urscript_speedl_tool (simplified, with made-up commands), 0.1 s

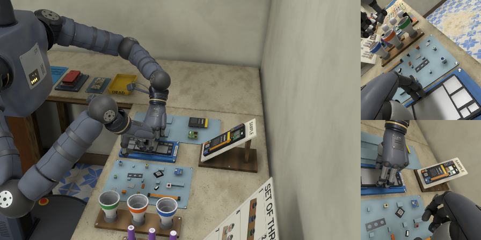R -104 700 881, 0 100 0, 79 0 61, 16, tips 17 25 106, 17 69 107, 6 44 74, -10 40 66, -21 39 59. L -82 806 1073, -2 100 -6, 12 6 99, 55, tips 15 -12 124, 24 -80 125, 7 -83 125, -10 -42 56, -22 -42 51. Base. Camera 1644, 2 55 84, 100 -3 0

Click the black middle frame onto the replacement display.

right: speedl(in_tool([0.000, 0.000, 0.000, 0.00, 0.00, 0.00]), a=5)
right: rq_move(211)
right: set_thumb([0.000, 0.000, 0.000])
right: set_index([0.000, 0.000, 0.000])
right: set_middle([0.000, 0.000, 0.000])
right: set_ring([0.000, 0.000, 0.000])
right: set_little([0.000, 0.000, 0.000])
left: speedl(in_tool([0.001, 0.003, 0.010, 0.06, -0.13, 0.01]), a=5)
left: rq_move(148)
left: set_thumb([0.000, 0.000, 0.000])
left: set_index([0.000, 0.000, 0.000])
left: set_middle([0.000, 0.000, 0.000])
left: set_ring([0.000, 0.000, 0.000])
left: set_little([0.000, 0.000, 0.000])
set_base([0.000, 0.000, 0.00])
